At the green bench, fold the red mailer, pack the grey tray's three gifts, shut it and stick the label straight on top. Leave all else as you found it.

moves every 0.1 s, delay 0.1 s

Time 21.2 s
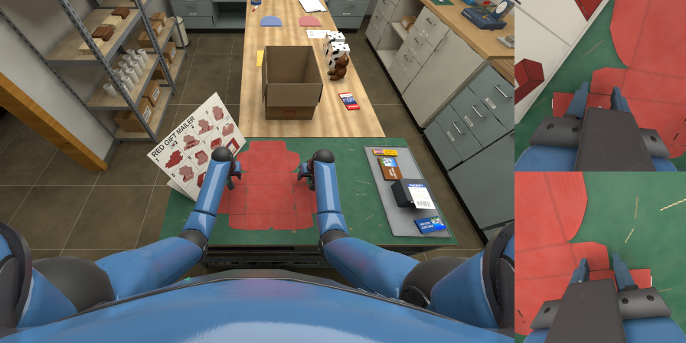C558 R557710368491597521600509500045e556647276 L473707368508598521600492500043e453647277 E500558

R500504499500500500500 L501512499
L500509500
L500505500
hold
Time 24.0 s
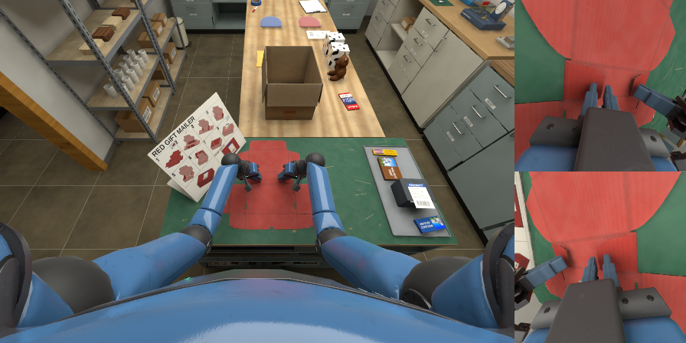C558 R529708369454586521588547501014e555647278 L502708369546586521588453501014e456646281 E500558

R503506500 L498505500
R503506500 L497506500
R504504499500500499505 L496504500500500501504
R505493498499500497500 L495493499500500503500
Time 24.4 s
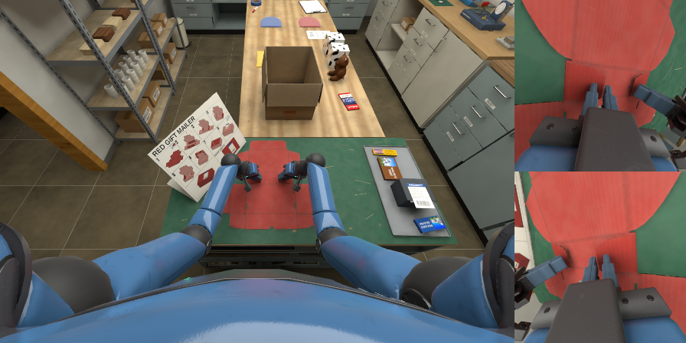C558 R529709370453586521588548501013e555647278 L502709369546586521588452500013e456646281 E500558

R506480496499500495511 L494480497499500505511
R508471490499500493500 L493470490499501507500
R512470480498500491515 L489469480498501509510
R517478467497499490500 L483479467497501510500
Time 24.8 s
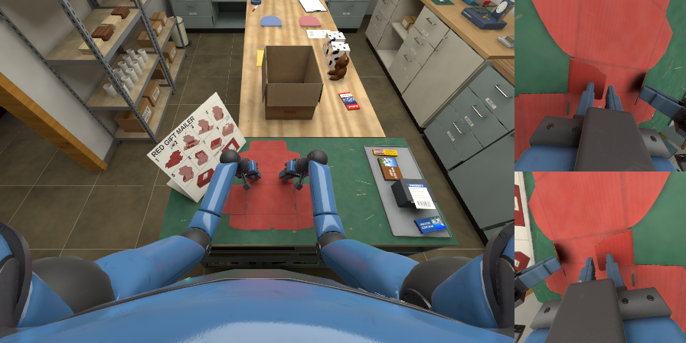C558 R532700365460590520591540500031e554649272 L499699364539590520592460500031e455648274 E500558

R521489458495498489510 L478489457495502511511
R524496454494498488500 L476496453494502511500
R525500454495498489500 L477500455495501510500
R525507455495499491500 L477507456495501509500
